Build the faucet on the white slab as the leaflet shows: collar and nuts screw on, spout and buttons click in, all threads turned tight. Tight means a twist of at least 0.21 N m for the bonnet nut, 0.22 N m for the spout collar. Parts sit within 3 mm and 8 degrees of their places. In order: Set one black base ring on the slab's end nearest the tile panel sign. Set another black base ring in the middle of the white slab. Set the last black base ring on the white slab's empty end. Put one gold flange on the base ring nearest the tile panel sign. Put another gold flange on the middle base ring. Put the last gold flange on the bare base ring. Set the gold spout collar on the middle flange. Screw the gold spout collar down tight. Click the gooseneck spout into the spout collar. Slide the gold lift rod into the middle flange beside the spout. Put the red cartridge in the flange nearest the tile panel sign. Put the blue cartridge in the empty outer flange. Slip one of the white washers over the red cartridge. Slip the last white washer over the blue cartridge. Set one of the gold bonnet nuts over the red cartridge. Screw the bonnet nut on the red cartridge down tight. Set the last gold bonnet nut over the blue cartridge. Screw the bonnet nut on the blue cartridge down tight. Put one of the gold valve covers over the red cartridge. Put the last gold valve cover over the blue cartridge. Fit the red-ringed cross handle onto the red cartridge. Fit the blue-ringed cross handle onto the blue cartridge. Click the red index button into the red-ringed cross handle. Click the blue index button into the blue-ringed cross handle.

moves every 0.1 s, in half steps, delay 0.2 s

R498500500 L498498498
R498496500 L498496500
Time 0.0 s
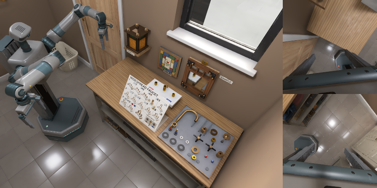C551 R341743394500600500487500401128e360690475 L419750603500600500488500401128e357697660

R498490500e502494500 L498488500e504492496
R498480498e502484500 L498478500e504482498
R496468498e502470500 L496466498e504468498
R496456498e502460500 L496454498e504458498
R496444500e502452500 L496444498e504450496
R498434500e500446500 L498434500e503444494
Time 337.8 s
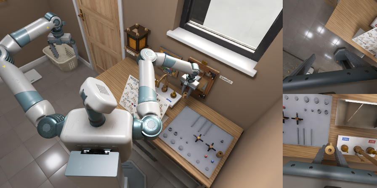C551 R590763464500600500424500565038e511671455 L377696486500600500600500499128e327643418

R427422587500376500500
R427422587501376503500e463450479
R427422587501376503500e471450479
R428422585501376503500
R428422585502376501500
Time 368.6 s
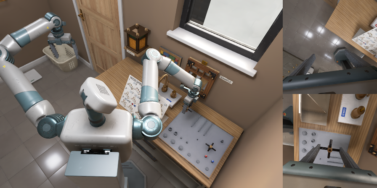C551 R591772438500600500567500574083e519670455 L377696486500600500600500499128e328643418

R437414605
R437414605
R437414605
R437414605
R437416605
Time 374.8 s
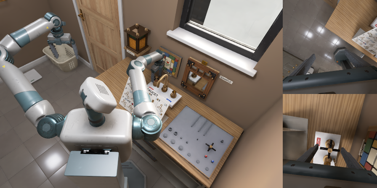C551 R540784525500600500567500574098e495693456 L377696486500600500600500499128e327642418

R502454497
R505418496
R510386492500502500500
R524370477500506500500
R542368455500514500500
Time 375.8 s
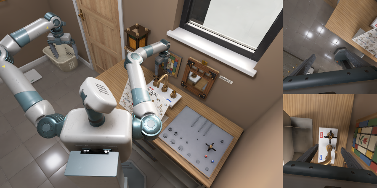C551 R548754517501600500573499568098e491674453 L377696486500600500600500499128e327642418

R580452387498534499500
R579490377498536499500
R576522371498538499500
R573542368498538499500e512502503
R568554368498538499500
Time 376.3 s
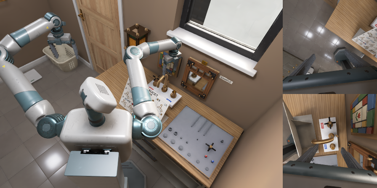C551 R562740498500600501586500551098e492663451 L377696486500600500600500499128e327642418

R567558370498536499500
R567560370498536499500
R570560372498536499500
R572560373498536499500
R576560375499536502500
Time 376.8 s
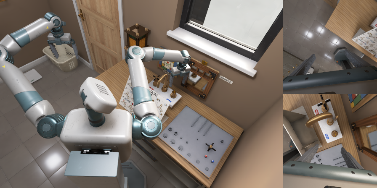C551 R575749473500600501596500527098e495664452 L377696486500600500600500499128e327643418

R577560376500536500500e584528517
R579560377500536500500e595528514
R579560377498536499500e599534512
R579560377498536499500e608540508
R579560377498536499500e614540503
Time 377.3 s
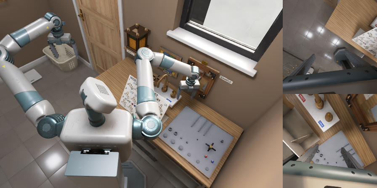C551 R590762449500600501600500503098e510669455 L377696486500600500600500499128e327643418

R579560377498536499500e620542497
R578558379500536500500e623550492
R579558377500536500500e627552485
R579560377500536500500e630554477
R579560377498536499500
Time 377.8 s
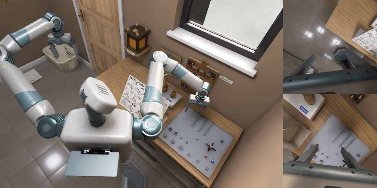C551 R605774425500600500598500478098e533676455 L377696486500600500600500499128e327643418

R578560379498536499500
R578558379499536497500
R578558379501538498500
R578556379501538498500
R578552379500538500500
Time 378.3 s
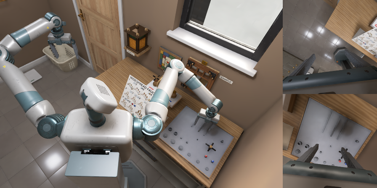C551 R620786401500600500589500455098e559686449 L378696486500600500600500499128e328643418

R569554392500532500500
R553560415498524499500
R534558446499516497500
R515546472
R506530487
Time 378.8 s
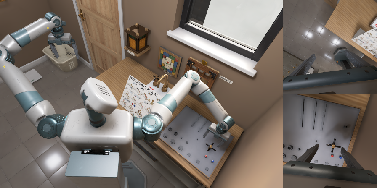C551 R635799378499600500576501435098e583698433 L378696486500600500600500499128e328643418

hold
hold
hold
hold
hold
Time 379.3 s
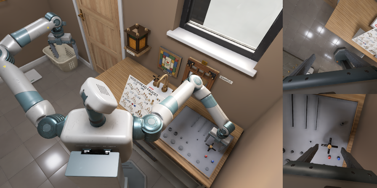C551 R637804376500600500574500433098e585701432 L378696486500600500600500499128e328643418

hold
R496498500
hold
R496498500
hold
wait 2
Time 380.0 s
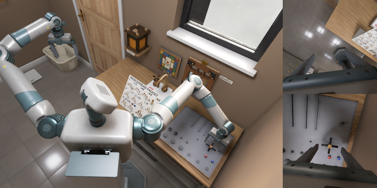C551 R636804376500600500574499433098e584701432 L378696486500600500600500499128e328643418

R498516499
R498536499
R499550497
R499550497
R499534497
R498518499
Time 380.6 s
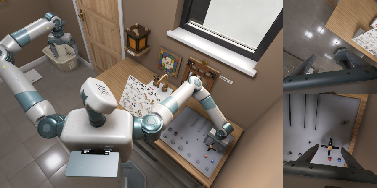C551 R636810376500600500574500433098e585704432 L378696486500600500600500499128e328643418

hold
hold
hold
R498498499502500501460
R499498497502500501460
R499498497500500500460
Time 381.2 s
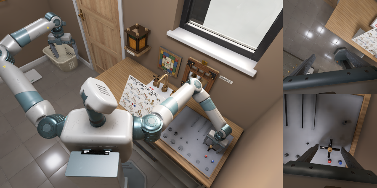C551 R636813376500600500574500433098e585706431 L378696486500600500600500499128e328643418

R499498497500500500490
R498494499500500500490
R498472499500500500490
R496446502
R490426513
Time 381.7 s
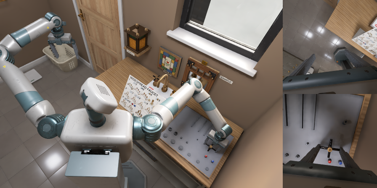C551 R636813376500600500574500433083e586706431 L378696486500600500600500499128e328643418

R481422531
R467440557
R454464585
R442476605
R436474618
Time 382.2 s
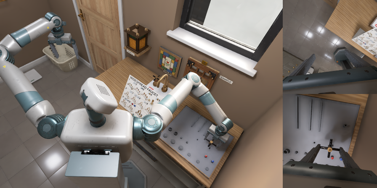C551 R632801384500600500574500433083e578697437 L378696486500600500600500499128e328643418

R434466621
R433460623
R434456621
R434454621
R434454621
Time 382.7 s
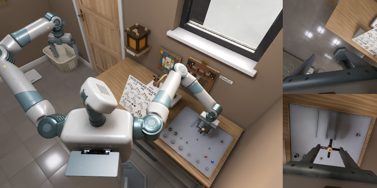C551 R620795408500600499574500433083e557689449 L378696486500600500600500499128e328643418

R434454621
R435454622
R435456622
R435456622
R434456621e406468507
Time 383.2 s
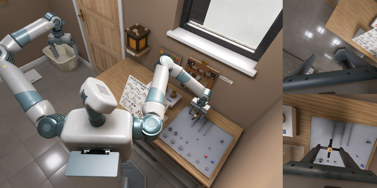C551 R609787430500600499574499433083e539683455 L378696486500600500600500499128e328643418

R433454623
R433454623
R434456621
R435456622
R435458622
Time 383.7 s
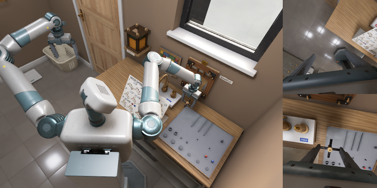C551 R595778457500600499574499433083e517676456 L377696486500600500600500499128e327643418

R435462622
R437468621
R437478616
R449502593e483516501
R465526568e492526502
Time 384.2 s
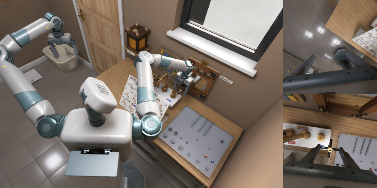C551 R584771479500600499574499433083e508676456 L377696486500600500600500499128e327643418

R481540538
R492540516
R498526503
R500512500
hold
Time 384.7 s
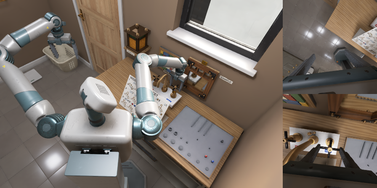C551 R578777490500600499574499433083e505680456 L377696486500600500600500499128e327642418

hold
hold
R502498497
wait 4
R502498497
hold
hold
R502498497
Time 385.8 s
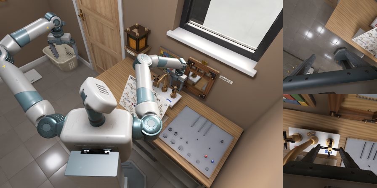C551 R578778490500600500574500433083e506681457 L377696486500600500600500499128e327642418

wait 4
R503500499
hold
R503504499
R501504498
R502506497
R502508497
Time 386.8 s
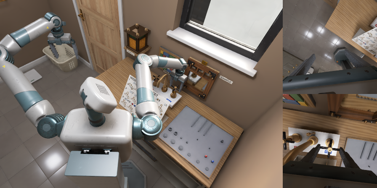C551 R578778491500600499574500433083e506682457 L377696486500600500600500499128e327642418

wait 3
R501498498
hold
hold
R501510498
R501522498
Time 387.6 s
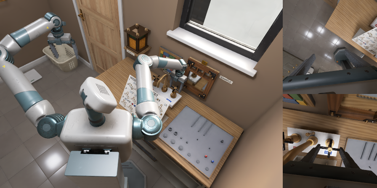C551 R578780491500600500574500433083e506683457 L377696486500600500600500499128e327642418

R501524498
hold
hold
hold
R502500497500500500513
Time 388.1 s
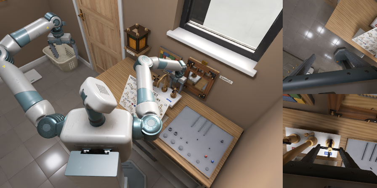C551 R578783491500600499574500433083e507685457 L377696486500600500600500499128e327642418

hold
hold
hold
R499494497
R499470497
R501446494
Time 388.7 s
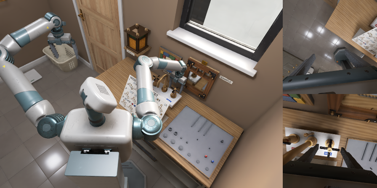C551 R579783491500600499574500433096e507685457 L377696486500600500600500499128e327642418

R509432475502506501500
R520436449502514501500
R533454412500524500500
R544476384500532500500e514468497
R551498365500538500500
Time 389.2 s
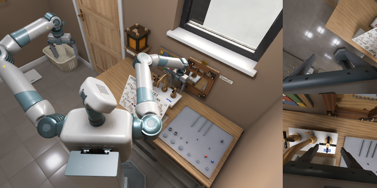C551 R581773485500600500570500428096e506678456 L377696486500600500600500499128e327642418

R553514359500540500500
R554528357498542499500
R553536359497540501500
R554540357497540501500
R553540359500540500500e573520503
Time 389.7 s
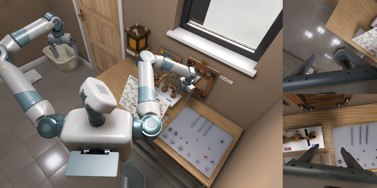C551 R589774461500600501551501414096e510675456 L377696486500600500600500499128e327643418

R553540359500540500500e582524501
R553540359500540500500e591526498
R553542359498540499500e599532493
R553542359498540499500
R551542357498540499500
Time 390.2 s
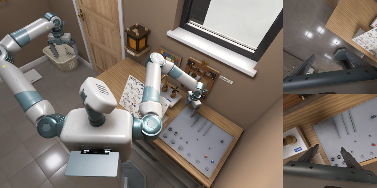C551 R599783433500600501526501403096e525679456 L377696486500600500600500499128e327642418

R551540357498540499500
R551540357500542500500
R552540360500540500500
R553540359500540500500
R552540360498540499500
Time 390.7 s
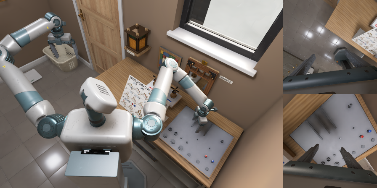C551 R610792403500600501495501400096e552688451 L377696486500600500600500499128e328643418

R552540360498540499500
R550540359500540500500
R550536359500540500500
R549534365500540500500
R540542391500532500500
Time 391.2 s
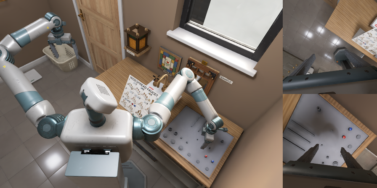C551 R619800379500600500471500404096e572695441 L378696486500600500600500499128e328643418

R528550421498522499500
R514548455
R505536480
R500520493
hold
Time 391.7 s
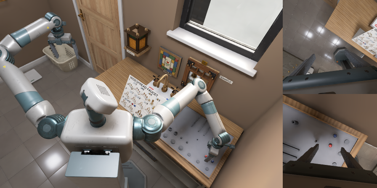C551 R626809361499600500455500411096e590703427 L378696486500600500600500499128e328643418

hold
hold
hold
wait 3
R496498500
hold
